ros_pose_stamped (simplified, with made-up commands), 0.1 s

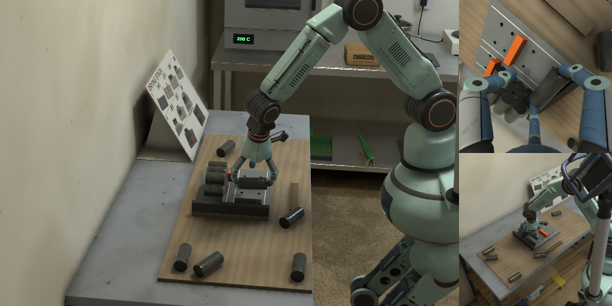R 461 92 119, 9 -28 -96, -10 95 -29, 80, tips 0 -43 146, 46 24 146, -45 22 146. Base. Camera 373 1714 993, 9 -89 -44, -99 -10 2
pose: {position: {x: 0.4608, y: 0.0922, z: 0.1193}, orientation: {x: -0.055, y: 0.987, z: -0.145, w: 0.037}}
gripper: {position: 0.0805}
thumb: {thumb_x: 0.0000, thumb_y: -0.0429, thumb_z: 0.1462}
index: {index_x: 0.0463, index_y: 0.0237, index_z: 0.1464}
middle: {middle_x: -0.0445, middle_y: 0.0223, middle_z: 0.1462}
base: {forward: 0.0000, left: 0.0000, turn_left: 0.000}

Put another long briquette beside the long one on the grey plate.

pose: {position: {x: 0.4679, y: 0.0751, z: 0.1058}, orientation: {x: -0.008, y: 0.988, z: -0.151, w: 0.031}}
gripper: {position: 0.0659}
thumb: {thumb_x: 0.0000, thumb_y: -0.0428, thumb_z: 0.1458}
index: {index_x: 0.0378, index_y: 0.0218, index_z: 0.1458}
middle: {middle_x: -0.0359, middle_y: 0.0206, middle_z: 0.1455}
